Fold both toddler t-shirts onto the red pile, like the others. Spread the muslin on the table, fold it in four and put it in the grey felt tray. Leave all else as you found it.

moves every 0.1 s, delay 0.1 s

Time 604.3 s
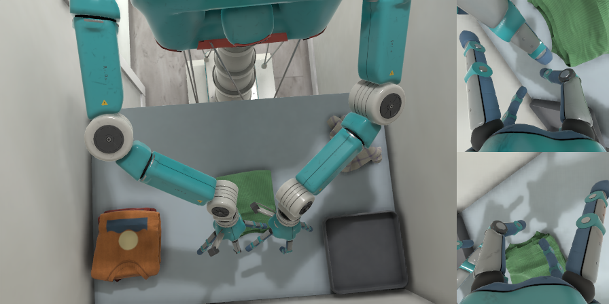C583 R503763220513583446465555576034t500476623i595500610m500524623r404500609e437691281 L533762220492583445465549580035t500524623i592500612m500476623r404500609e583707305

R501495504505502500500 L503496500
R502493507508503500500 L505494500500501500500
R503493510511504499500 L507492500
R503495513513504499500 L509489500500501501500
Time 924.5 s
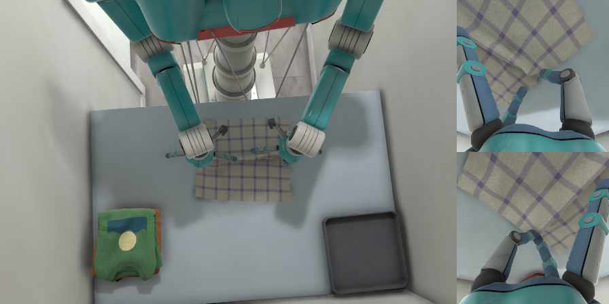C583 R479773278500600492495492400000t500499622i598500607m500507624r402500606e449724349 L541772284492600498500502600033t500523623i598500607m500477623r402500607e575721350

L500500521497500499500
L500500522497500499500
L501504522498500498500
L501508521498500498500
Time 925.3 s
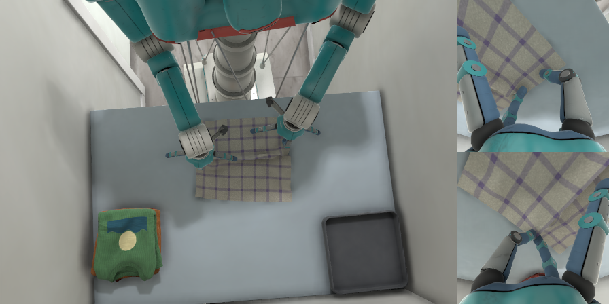C583 R479773278500600492495492400000t500499622i598500607m500507624r402500606e449724349 L541778298495600493500507600033t500523623i598500607m500477623r402500607e577725367

L500504501
hold
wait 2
L500499500
L500500500
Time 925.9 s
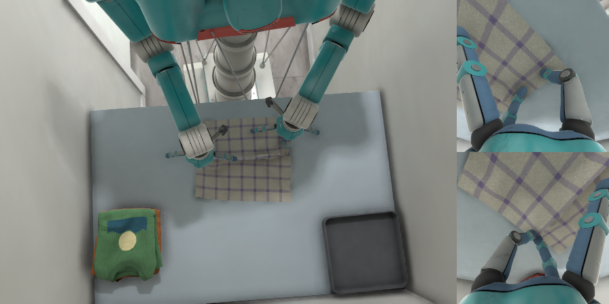C583 R479773278500600492495492400000t500499622i598500607m500507624r402500606e449724349 L541780299495600493500507600033t500523623i598500607m500477623r402500607e577725367

hold
L500500500
L499500500
L499501500
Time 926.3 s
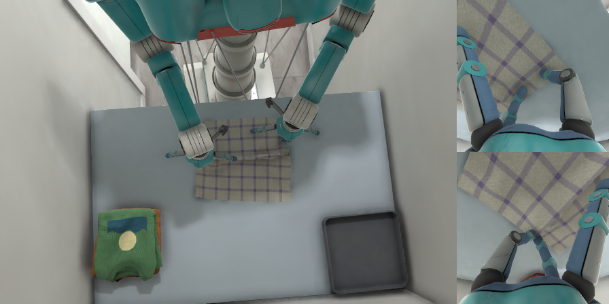C583 R479773278500600492495492400000t500499622i598500607m500507624r402500606e449724349 L541780298495600493500507600033t500523623i598500607m500477623r402500607e577725367

hold
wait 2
L500500504
L499501507
L498501509t500501501
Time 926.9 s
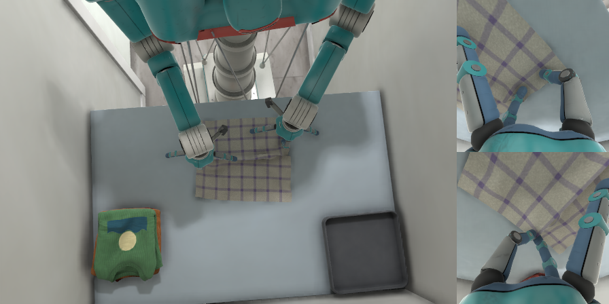C583 R479773278500600492495492400000t500499622i598500607m500507624r402500606e449724349 L541781299495600493500507600032t500522622i598500607m500477623r402500607e577725368

L498500510
L498501510
L498501509
L499501506
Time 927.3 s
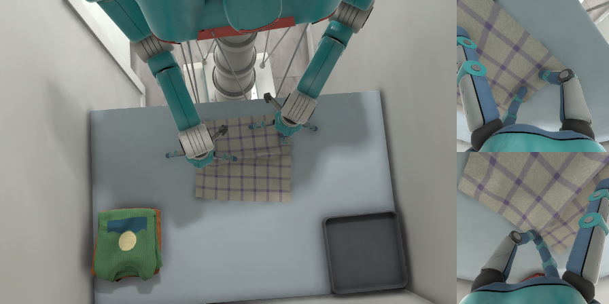C583 R479773278500600492495492400000t500499622i598500607m500507624r402500606e449724349 L540781303495600493500507600030t500520622i598500607m500477623r402500607e577725371

hold
hold
L501501502
L500501505
L499501508
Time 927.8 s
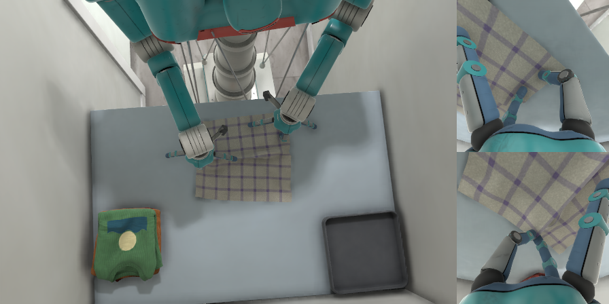C583 R479773278500600492495492400000t500499622i598500607m500507624r402500606e449724349 L540781304495600493500507600030t500520622i598500607m500477623r402500607e577725372

L499501509
L499502509
hold
hold
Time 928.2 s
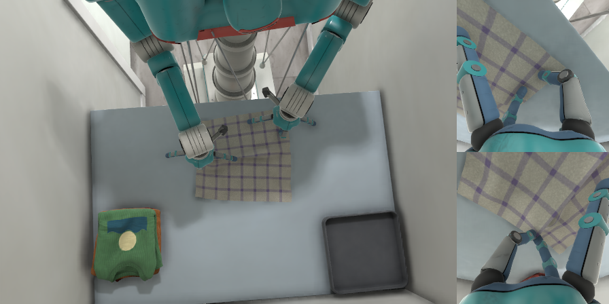C583 R479773278500600492495492400000t500499622i598500607m500507624r402500606e449724349 L539781307495600493500507600029t500519621i598500607m500477623r402500607e577726374

hold
L500495501
L500491501
L500488500
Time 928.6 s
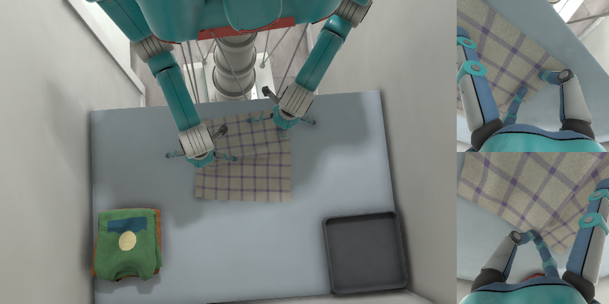C583 R479773278500600492495492400000t500499622i598500607m500507624r402500606e449724349 L539780307495600493500507600032t500521623i598500607m500477623r402500607e577726374

L500488500500500499500
L501492500
L500496500
hold
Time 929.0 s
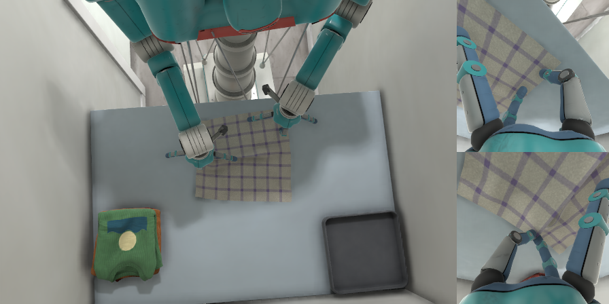C583 R479773278500600492495492400000t500499622i598500607m500507624r402500606e449724349 L539776307496600493500507600033t500523623i598500607m500477623r402500607e577726374

hold
L500498497t500504500i498500502m500497500r502500502
L501496492500499501500
L502495486501499501500
L502495481502499501500
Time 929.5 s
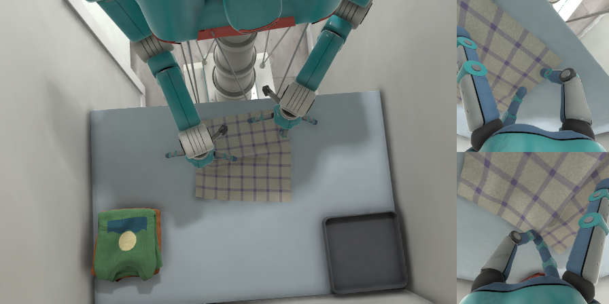C583 R479773278500600492495492400000t500499622i598500607m500507624r402500606e449724349 L539775304495600493499507600038t500526623i597500608m500475623r403500608e577725371

L502495478502499501500
L503496476502498502500
L503498475
L502500474502499501500
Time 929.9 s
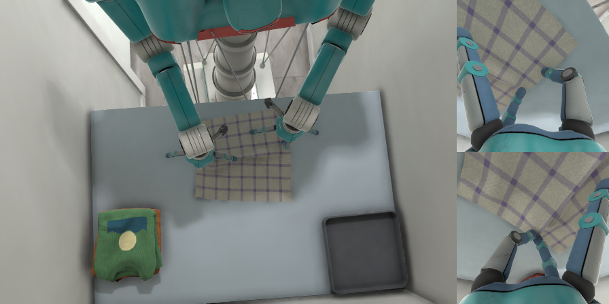C583 R479773278500600492495492400000t500499622i598500607m500507624r402500606e449724349 L541774295493600496497504600040t500527623i597500608m500474623r404500608e575724361

L502501476502499501500
L501502479501499501500
L501502485501499501500
L501501490
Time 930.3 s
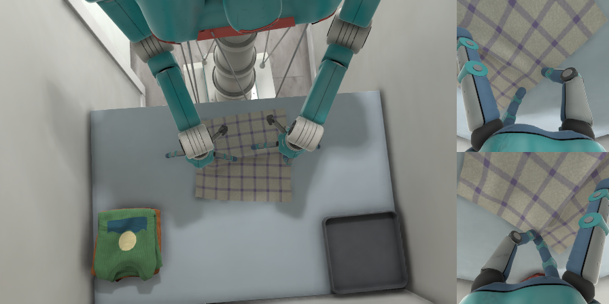C583 R479773278500600492495492400000t500499622i598500607m500507624r402500606e449724349 L541775285492600498496501600040t500527623i597500608m500474623r404500608e574722352

L501500495
L500499499
hold
hold
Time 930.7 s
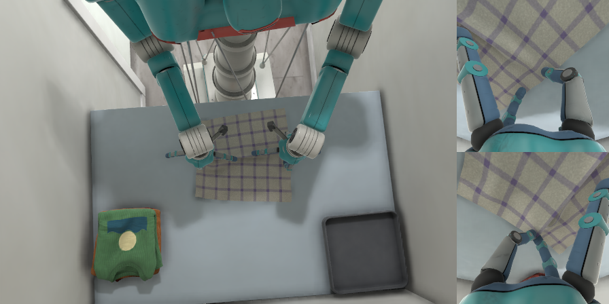C583 R479773278500600492495492400000t500499622i598500607m500507624r402500606e449724349 L541776283491600499496501600040t500527623i597500608m500474623r404500608e574721350

hold
hold
L499503500
L497507500
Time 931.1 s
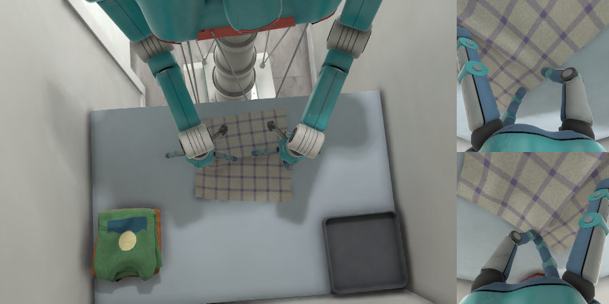C583 R479773278500600492495492400000t500499622i598500607m500507624r402500606e449724349 L541776283491600499496501600040t500527623i597500608m500474623r404500608e574721350

L496508499
L496507499500501500500
L498504500
hold
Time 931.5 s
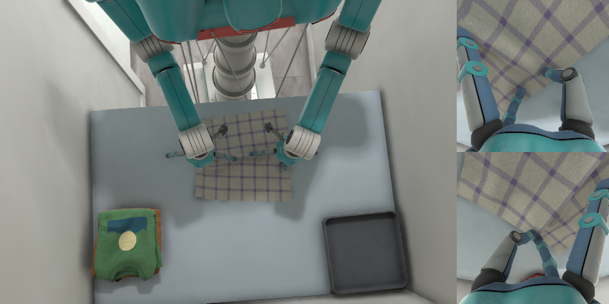C583 R479773278500600492495492400000t500499622i598500607m500507624r402500606e449724349 L540780282491600499497501600040t500527623i597500608m500474623r404500608e573721350

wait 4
L500500501
L499502500
L499502500
L499501500
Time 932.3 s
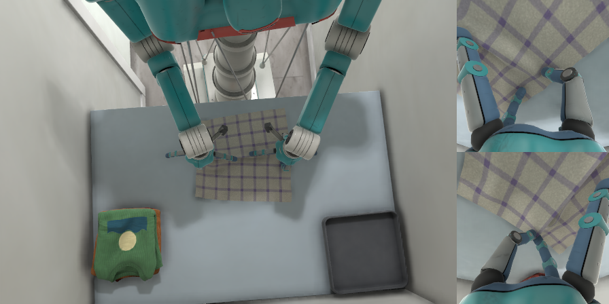C583 R479773278500600492495492400000t500499622i598500607m500507624r402500606e449724349 L540780282491600499496500600040t500527623i597500608m500474623r404500608e572721349

L500501501
L500502501m500499500
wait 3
Lt500487500i502500498m500509501r498500498
hold
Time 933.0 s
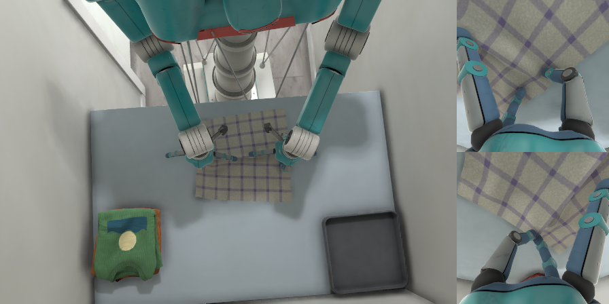C583 R479773278500600492495492400000t500499622i598500607m500507624r402500606e449724349 L540781282491600499497501600039t500526623i597500608m500474623r404500608e572721349

Lm500510501
Li502500498m500508500
hold
Li502500498
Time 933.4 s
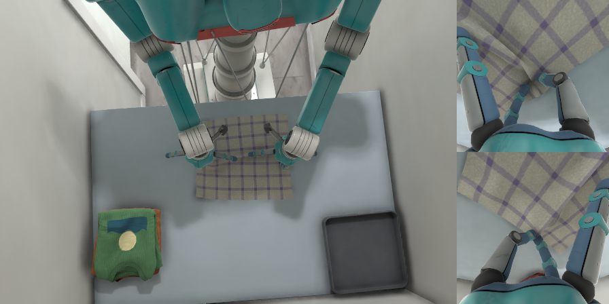C583 R479773278500600492495492400000t500499622i598500607m500507624r402500606e449724349 L539781282491600499497501600015t500514623i597500607m500485623r402500607e572721349

hold
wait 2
Lt500489498m500511497
hold
hold
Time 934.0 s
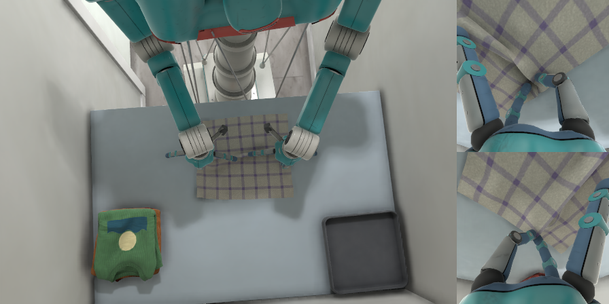C583 R479773278500600492495492400000t500499622i598500607m500507624r402500606e449724349 L539781282491600499497501600010t500512622i599500606m500488623r402500607e572721350

hold
hold
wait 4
L500496500
L501493500
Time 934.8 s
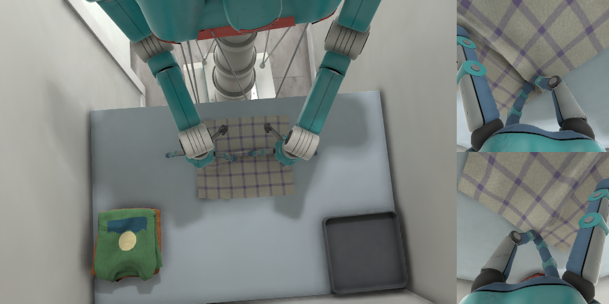C583 R479773278500600492495492400000t500499622i598500607m500507624r402500606e449724349 L539780282491600499497501600000t500506623i599500606m500493622r402500607e572721349

L501490500
L500488501
L500488501501499499500
L500488500
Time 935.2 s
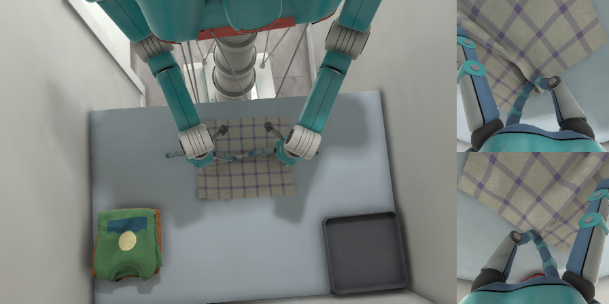C583 R479773278500600492495492400000t500499622i598500607m500507624r402500606e449724349 L540776282492600500496500600000t500506623i599500606m500493622r402500607e573721349

L500488499500500500500
L500489500
L500493501
hold
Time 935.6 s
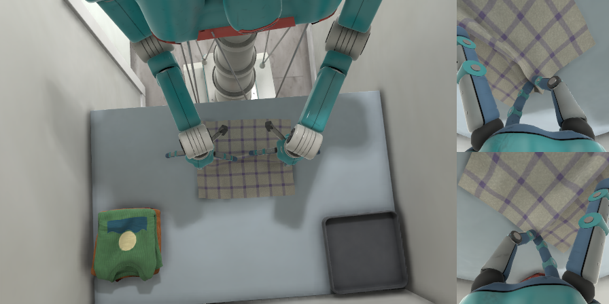C583 R479773278500600492495492400000t500499622i598500607m500507624r402500606e449724349 L540772282492600500496500600000t500506623i599500606m500493622r402500607e573721349

hold
R500494500499499500500 L500495500498500499500
R500489500498498500500 L500490499497500498500
R500484499497497500500 L500485498495500497500
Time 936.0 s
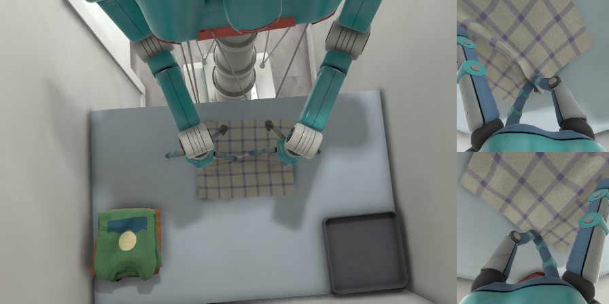C583 R479771278500600491496491401000t500499622i598500607m500507624r402500606e449724349 L540770282493600497496502600000t500506623i599500606m500493622r402500607e573721350

R500480498495496500500 L500481496492500496500
R500477497494496500500 L500478495491499496500
R500475496494496500500 L499477493490499496500
R500475495493498500500 L499477491490501497500
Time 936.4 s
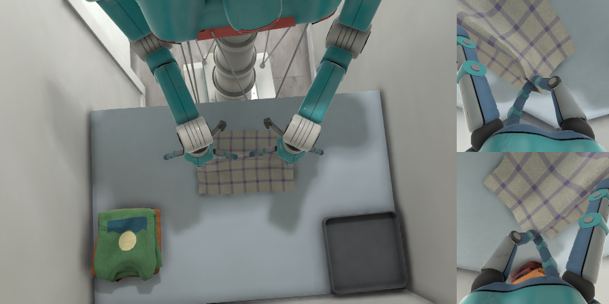C583 R479762277501598483502483402000t500499622i598500607m500507624r402500606e448724350 L540762279499599484496515599000t500506623i599500606m500493622r402500607e573721351

R500476494492500500500 L500477489490502498500
R500478493491501500500 L500477487490503499500
R500478491490503500500 L500478486490503500500
R500480490490503500500 L500480484490503500500
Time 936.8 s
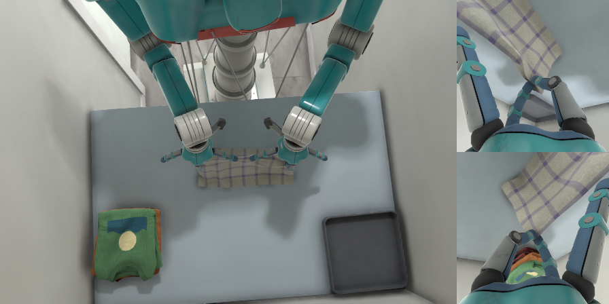C583 R479752273500595470500470405000t500499622i598500607m500507624r402500606e448725350 L540752273500595470500530595000t500506623i599500606m500493622r402500607e575721350

R501480490490503500500 L500480482490504500500
R500482490490504500500 L500481481490504500500
R500483489490504500500 L500483481490503500500
R501484489491504501500 L500485480491504500500
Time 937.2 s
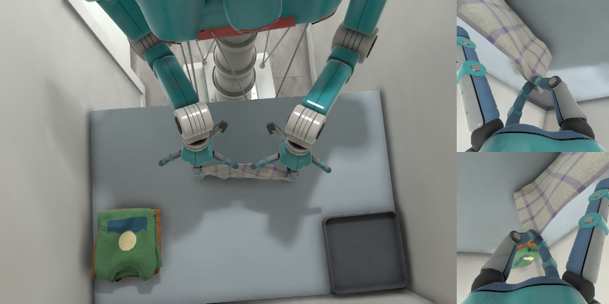C583 R479746269499591458496458409000t500499622i598500607m500507624r402500606e448725350 L540745266498591458504542591000t500506623i599500606m500493622r402500607e577720347

R501486489492504501500 L500486480492505501500
R501488489492504501500 L500488480493504501500
R501490491493504501500 L500490482494504501500
R499493493495504501500 L499493487495503501500
